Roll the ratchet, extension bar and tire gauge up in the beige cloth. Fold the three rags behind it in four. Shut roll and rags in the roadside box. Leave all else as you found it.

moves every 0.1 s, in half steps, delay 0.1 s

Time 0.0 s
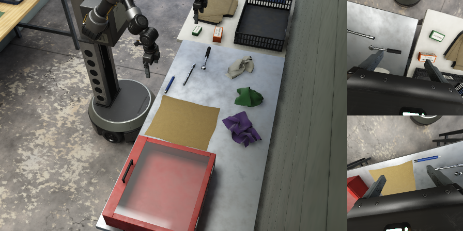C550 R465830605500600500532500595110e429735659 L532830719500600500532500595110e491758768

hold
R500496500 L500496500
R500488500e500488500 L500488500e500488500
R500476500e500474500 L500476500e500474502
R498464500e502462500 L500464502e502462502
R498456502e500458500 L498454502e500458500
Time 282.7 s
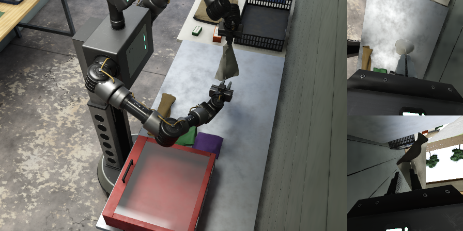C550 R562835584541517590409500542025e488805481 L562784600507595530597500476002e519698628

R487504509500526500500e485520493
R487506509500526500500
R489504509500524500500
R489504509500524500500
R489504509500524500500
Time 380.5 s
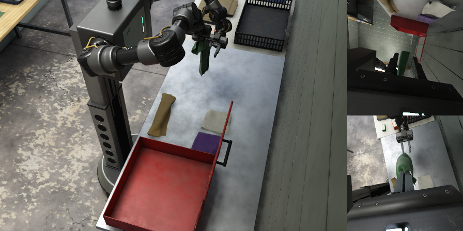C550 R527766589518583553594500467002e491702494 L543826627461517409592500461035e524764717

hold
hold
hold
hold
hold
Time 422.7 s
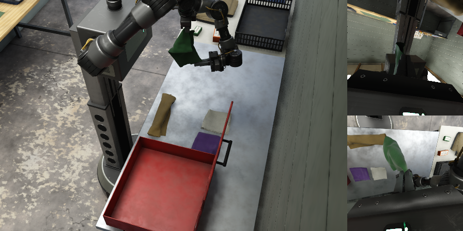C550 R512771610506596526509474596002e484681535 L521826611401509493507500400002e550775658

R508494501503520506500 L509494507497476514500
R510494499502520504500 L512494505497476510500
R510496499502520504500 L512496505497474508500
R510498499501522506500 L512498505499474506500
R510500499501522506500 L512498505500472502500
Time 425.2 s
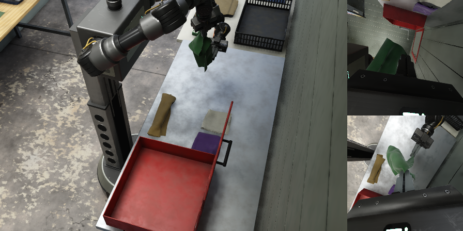C550 R531771600506596528591483538002e493692526 L545822616468513406595500468002e534757708

R518520483501524506500 L530500527527502490500e493456515
R516522483503524506500 L530498529531500491500e491454513
R516524483503524506500 L527496533531500489500e488452517
R516526483503522506500 L527494533533500489500e491452511
R515526485504520504500 L527492533533500489500e493456505
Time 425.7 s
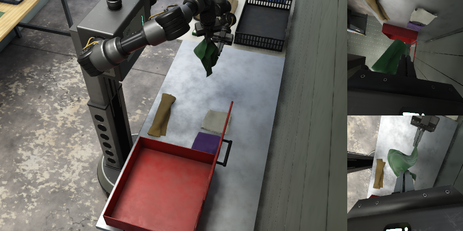C550 R536777595507595529598488517002e496698523 L553822623470538413595500468002e532746712

R513528485504520504500 L523490532533500489500e492464505
R513526487504520504500 L521486530533500489500e492468505
R513526487501518506500 L522484526531500491500e496472502
R513524489502516504500 L518484524531502491500e500476498
R511522491502516504500 L516482523529502491500e500478498
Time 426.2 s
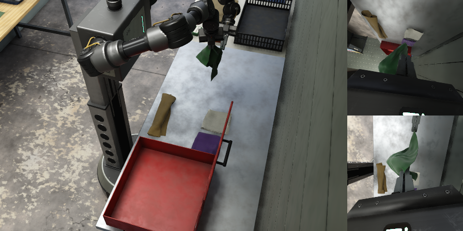C550 R540784592508595530600492499002e499704519 L559819632476564427595500468002e529737714

R511520491502516504500 L516480522527500492500e503478494
R509520491502514504500 L515480517525500492500e505480492
R509520493502512504500 L511480515525500492500e505482492
R509520493502512504500 L511480515525500492500e507484489
R509520493502514504500 L509478515525500492500e507486491
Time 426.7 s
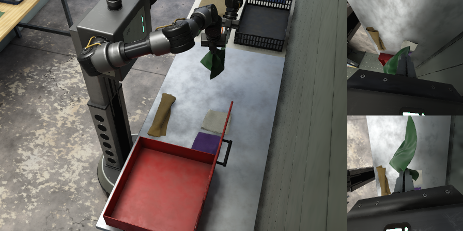C550 R543790589508595531599497485002e501709518 L563814637481581445595500467002e530732713

R509520493502514502500 L509476513525500492500e509488489
R507520493502512502500 L507478511525500492500e511486485
R507520493502510502500 L507476511525500492500
R507518493502510504500 L505474508525500492500
R507520495502510504500 L503476508523500492500
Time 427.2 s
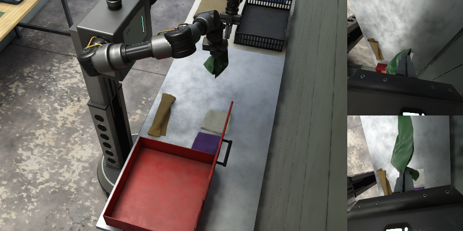C550 R545795588508595531597500475002e503714516 L566808641488593464595500468002e532727709

R506520497502508502500 L501476508523500492500
R504520496502508502500 L501476508523500494500
R504518496502506502500 L501476506523500494500
R502512498 L500484502514500495500
R500504498500502500500
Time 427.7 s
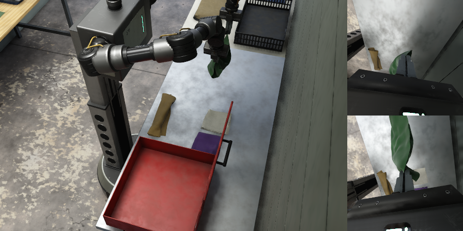C550 R546800587508594532595503467002e504719516 L566801643495599484595500467002e535719702

hold
hold
R500498502
hold
hold
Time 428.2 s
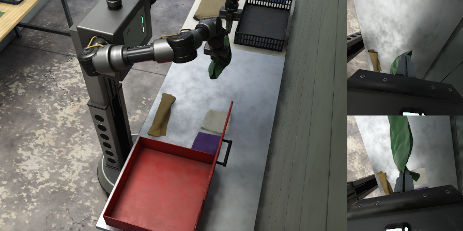C550 R546801587508594532594503467002e504719516 L566801643496599486595499467002e535719702

L498500496
hold
hold
L500500502
hold
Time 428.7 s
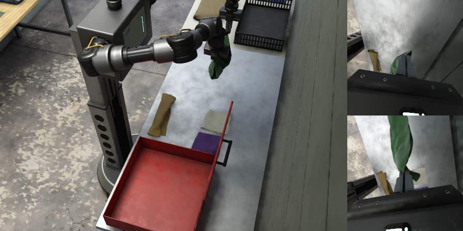C550 R547801587508594532594503467002e504719516 L566801643496599486595500467002e535719701

L500500500
hold
hold
hold
hold
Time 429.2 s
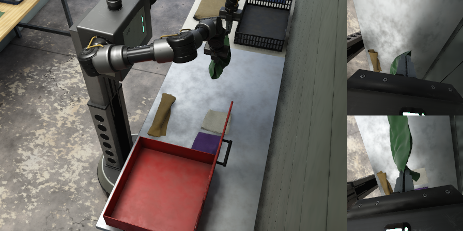C550 R547801587508594532594503467002e504719516 L566801643496599486595500467002e535719702

hold
hold
hold
hold
hold
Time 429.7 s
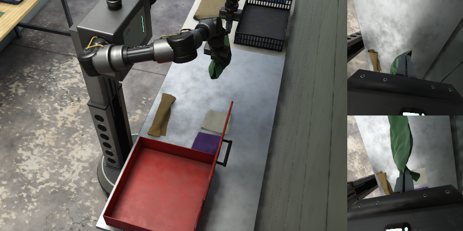C550 R547801587508594532594503467002e504719516 L566801643496599486595500467002e535719701

hold
hold
hold
hold
hold
hold
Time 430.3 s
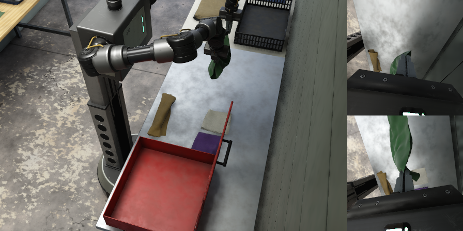C550 R547801587508594532594503467002e504719516 L566801643496599486595500467002e535719701

hold
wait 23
R498462496 L498462498
R499420492500500498500 L498418498e484456499
R501382492497500490500 L498382498497500490500e463428507
R492392495495500486500 L490392499497500486500e461440515
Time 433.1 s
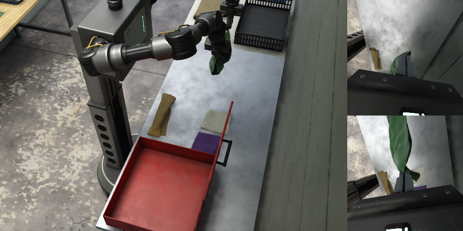C550 R547790586509594532594502467002e502714515 L567790643497599486595499467002e534715702

R465522509505500514500 L467522509507500515500e507500491
R456636518513500539500 L461638515513500539500e551552462
R528552496500500502500 L529550494500500502500e515518493
R591402472484500454500 L586402475484500454500e461466531
R498464500497500492500 L496466502497500490500e485490515
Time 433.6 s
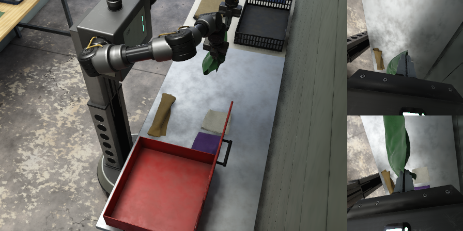C550 R549790585510594532594501467002e502715515 L569790642497599486594498467002e534712700

R382598536514500543500 L387600532516500544500e532542481
R451530512505500510500 L455528510505500510500e508510495
R579392469486500455500 L579386473484500454500
R546470482493500483500 L545466486494500481500
R448628522511500537500 L452628516513500537500
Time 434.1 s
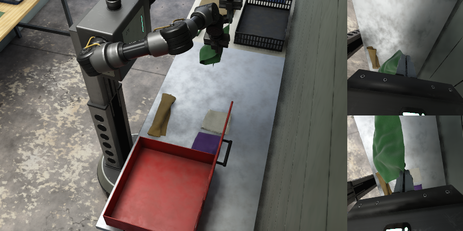C550 R550782584519594529594492467002e500707515 L569782641506598483594488467002e530709703

R460638519511500533500 L465636513511500533500
R527546492498500496500 L529544492498500496500
R533496487495500486500 L533492489493500483500
R500492498497500492500
L488490501
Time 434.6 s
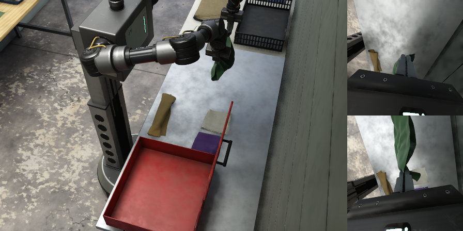C550 R548801586507594533594504467002e504719515 L567801642494599487594501467002e536717700

hold
hold
hold
hold
hold
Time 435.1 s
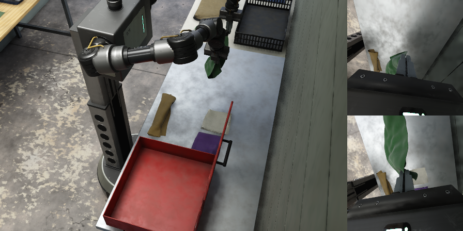C550 R547801586508594532594504467002e504719515 L567801642495599486594500467002e535717701

R492494499 L492496501
R492494499 L492496501
hold
hold
hold
